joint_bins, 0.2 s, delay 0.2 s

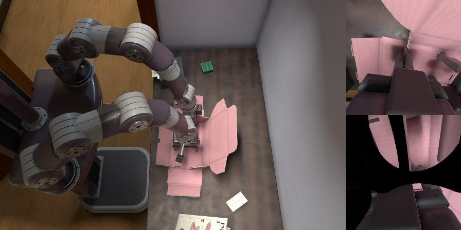R joints -23 51 29 77 1 24 -64, 452 -22 15, 0 1 -100, 100 -7 0, 76. L joints -13 48 24 88 -7 11 16, 486 93 34, 15 -1 -99, -6 -100 0, 7. Torso joints 803. Base. Camera 468 -394 1119, -6 43 -90, 100 1 -6

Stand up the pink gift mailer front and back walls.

128 128 128 128 128 128 128 207 128 128 131 128 123 123 132 20 128 128 128 128
